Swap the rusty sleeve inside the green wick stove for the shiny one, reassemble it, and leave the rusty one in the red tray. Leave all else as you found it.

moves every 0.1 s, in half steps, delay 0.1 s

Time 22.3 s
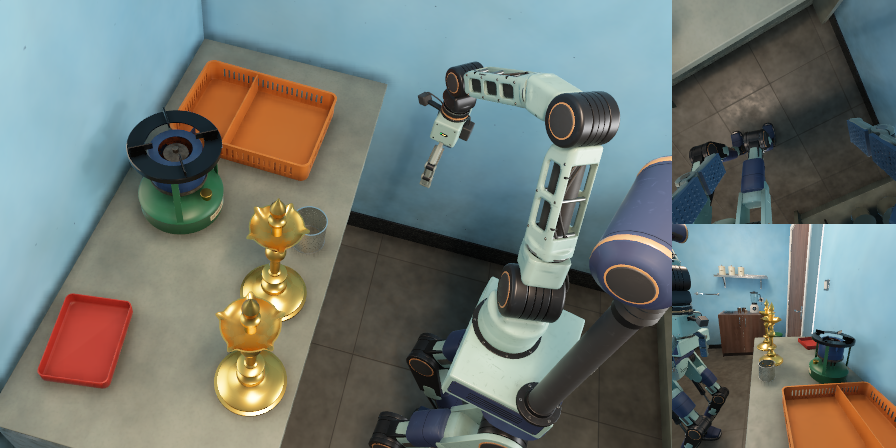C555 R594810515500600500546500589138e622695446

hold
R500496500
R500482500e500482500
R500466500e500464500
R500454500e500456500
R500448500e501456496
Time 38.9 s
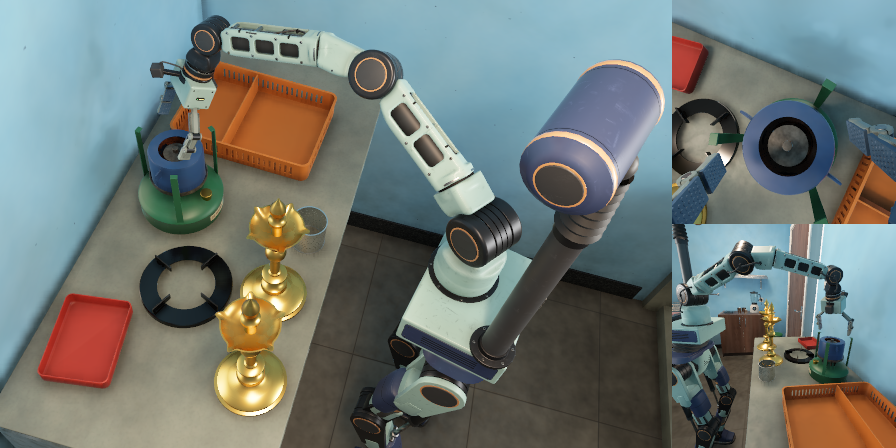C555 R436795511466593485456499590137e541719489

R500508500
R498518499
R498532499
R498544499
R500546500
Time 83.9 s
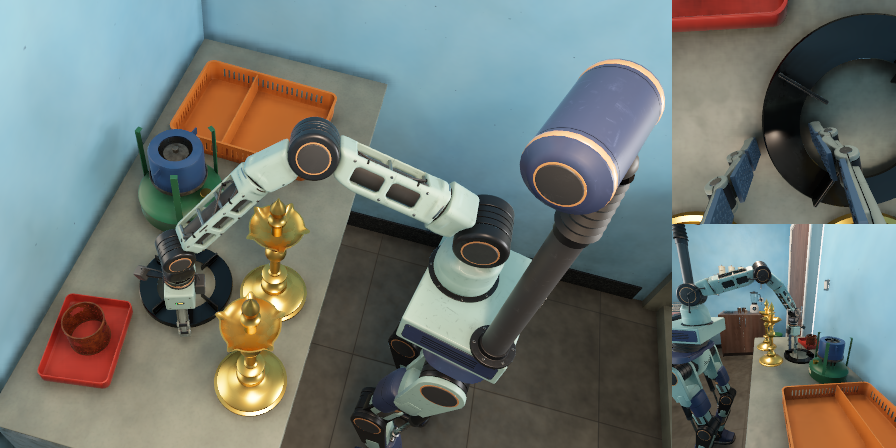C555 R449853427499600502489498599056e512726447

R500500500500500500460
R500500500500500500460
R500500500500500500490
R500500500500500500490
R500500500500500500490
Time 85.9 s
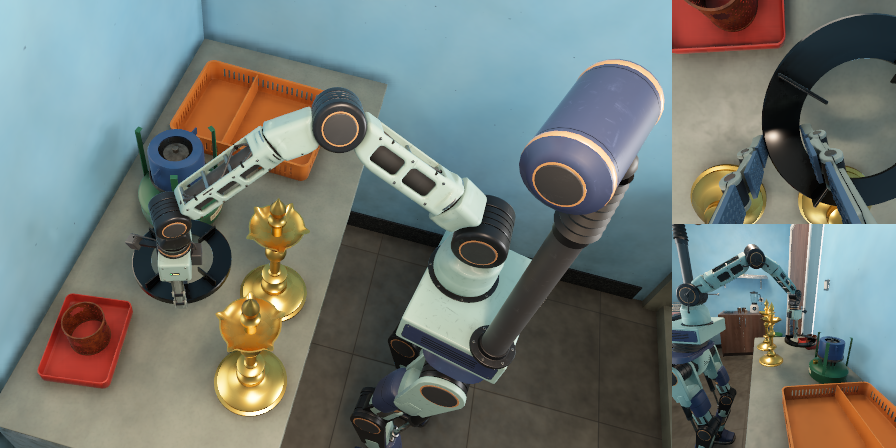C555 R449822427499600501489499599043e521708449

R501410506
R502412510501498498500
R502418525501492498500
R504428539503484500500
R504438558502474501500
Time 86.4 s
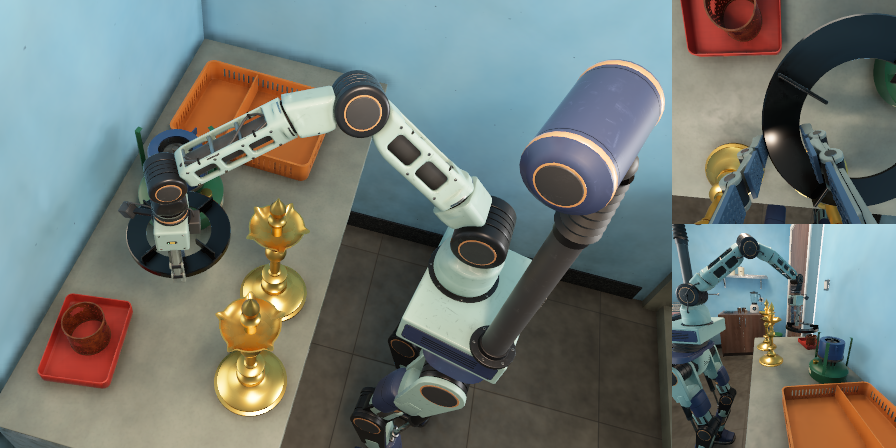C555 R449797432499600501483499599043e531697450

R506448570501466498500e525490539
R508460582501464498500e523496545
R505470588503466500500
R507480589502466501500
R510492591503464500500
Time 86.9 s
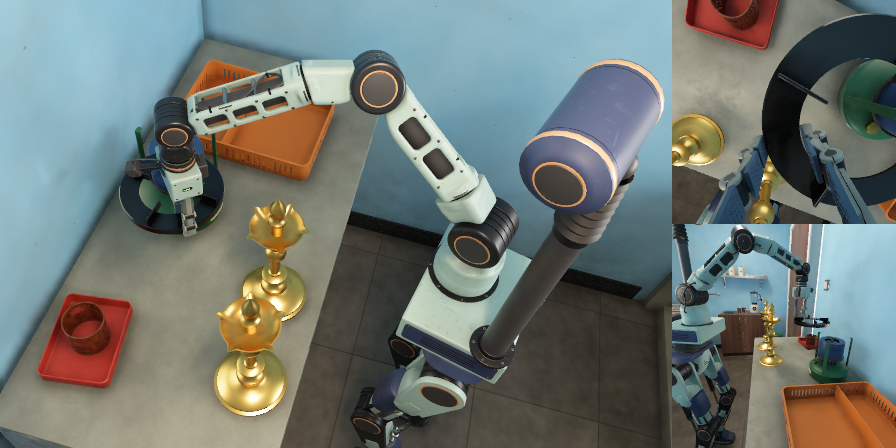C555 R452787454499600500451499587043e537695461

R508504597503464500500
R506508596503464500500
R507510594502464501500
R509510596502464501500
R509510599503464503500
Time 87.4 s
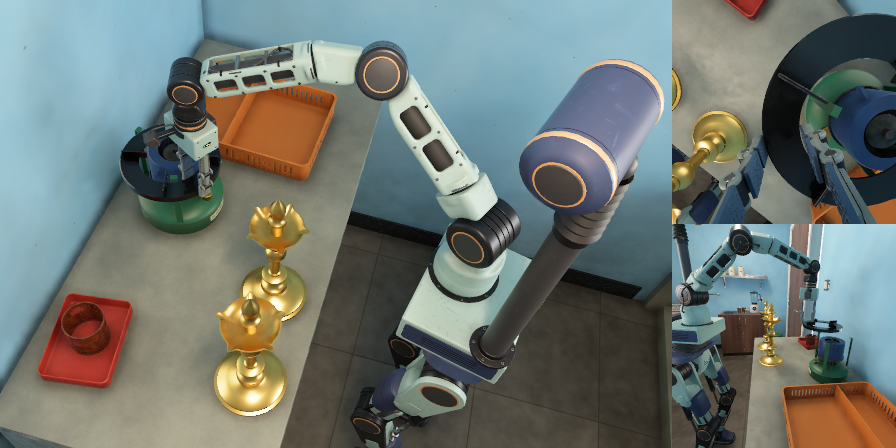C555 R454789477499600500426500567043e540699471

R507510594503466503500e510528545
R506508583504470501500
R505508572503474500500
R503504547502482501500
R503502531503490503500
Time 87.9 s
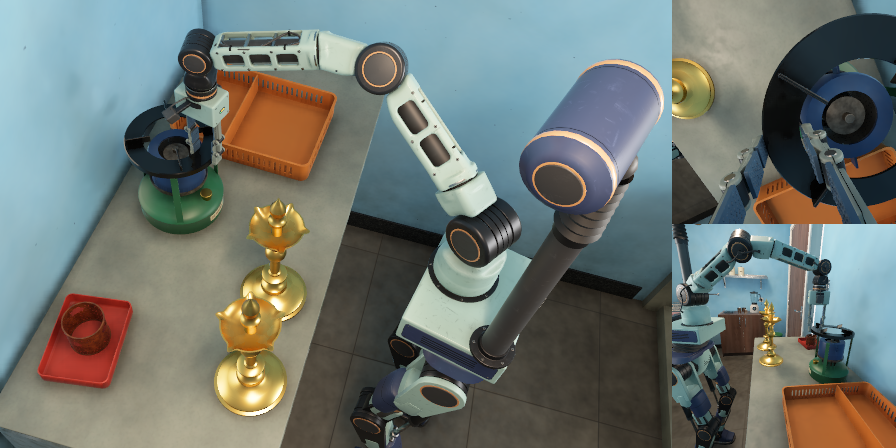C555 R456792500500600500410500543043e541707482

R501498514503496503500
hold
hold
hold
R500498500500500503500
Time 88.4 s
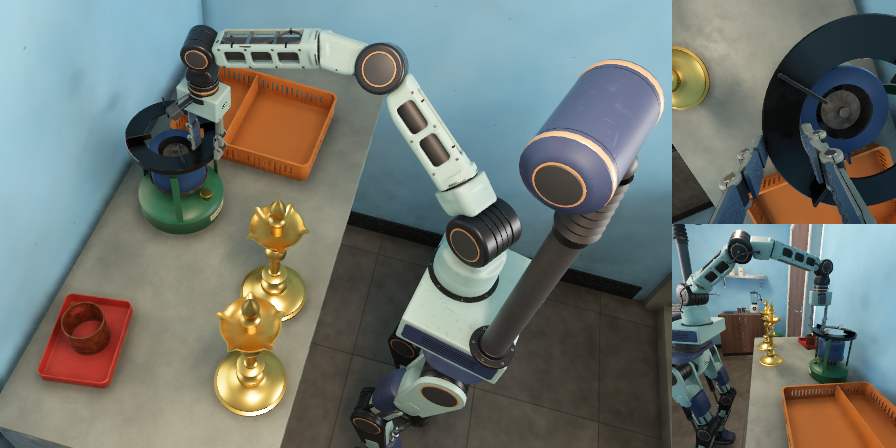C555 R456792502499600501409499540043e542708483

R500504500
R500514500
R500524500
R500526500
R500524500
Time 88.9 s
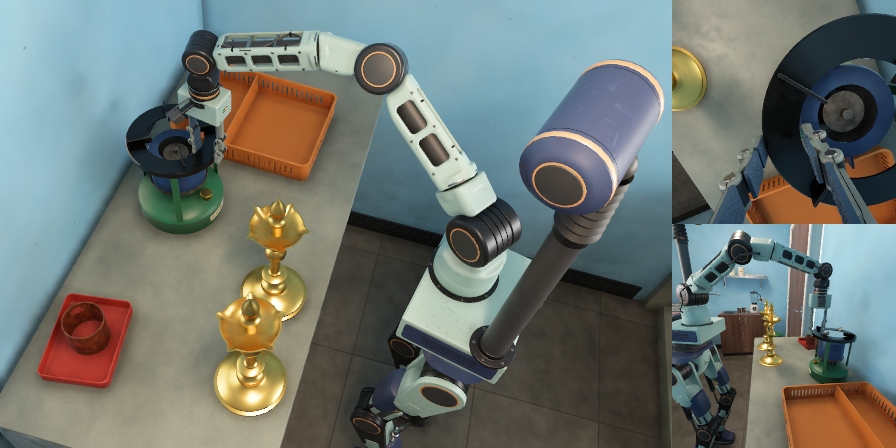C555 R456796502499600500409499540043e542709484

R500520500
R498514499
hold
R500500500
hold
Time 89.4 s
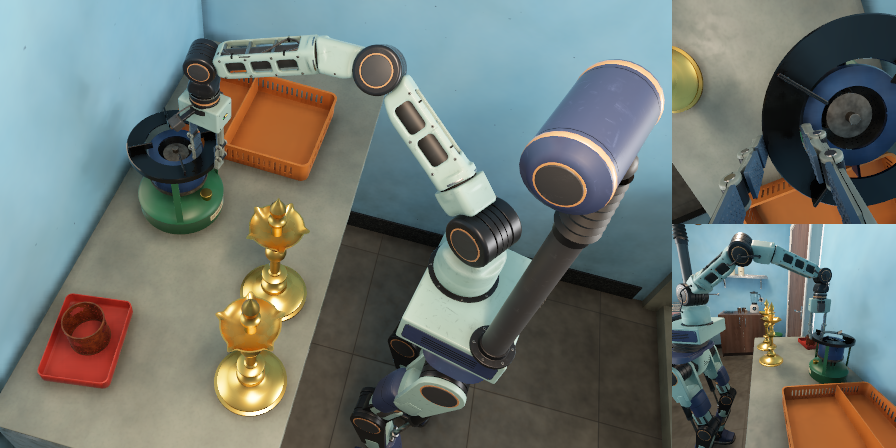C555 R456800502499600500409499541043e541711484

hold
R500500500500500500521
hold
hold
hold
